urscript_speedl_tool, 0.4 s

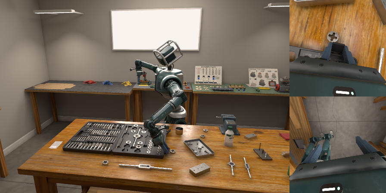R -69 516 2262, 0 100 -1, -7 1 100, 110. L 141 728 1191, 55 83 -8, -15 0 -99, 36. Base. Camera 756, 0 29 96, 100 1 0

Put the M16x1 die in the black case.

speedl(in_tool([0.000, 0.000, 0.000, 0.00, 0.00, 0.00]), a=5) # right
rq_move(0) # right
speedl(in_tool([0.000, 0.000, -0.004, 0.00, 0.20, 0.00]), a=5) # left
rq_move(182) # left
set_base([0.000, 0.000, 0.000])
